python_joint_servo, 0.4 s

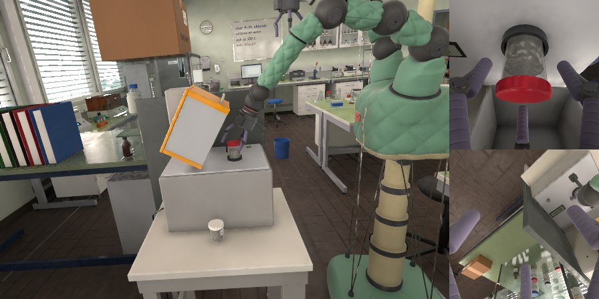R joints -35 32 -4 80 -16 84 39, 493 45 735, 0 0 -100, 0 100 0, 102. L joints 6 56 9 77 102 -19 -81, 735 228 318, 49 8 -87, -57 78 -25, 82. Torso joints 490. Camera 556 1257 646, 20 -93 -31, -98 -18 -9
right.servo_j([-0.618, 0.561, -0.076, 1.404, -0.287, 1.464, 0.678])
right.gripper.move(0.102)
left.servo_j([0.111, 0.980, 0.161, 1.336, 1.778, -0.328, -1.408])
left.gripper.move(0.082)
torso.move(0.490)

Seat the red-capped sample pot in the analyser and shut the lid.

right.servo_j([-0.618, 0.560, -0.076, 1.406, -0.287, 1.463, 0.679])
left.servo_j([0.093, 0.875, 0.191, 1.425, 1.747, -0.336, -1.360])
